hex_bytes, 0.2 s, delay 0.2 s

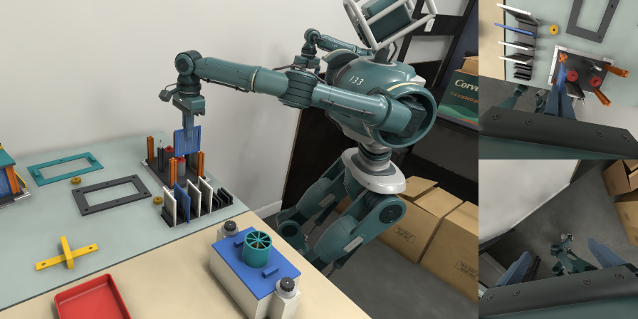R 343 396 1489, 0 100 0, 96 0 29, 110. L -112 421 878, 1 100 0, -60 0 80, 4. Base. Camera 613, 5 49 87, 99 -11 0

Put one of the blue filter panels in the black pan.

8008008008008008000007F7805821800800800FFF800800800
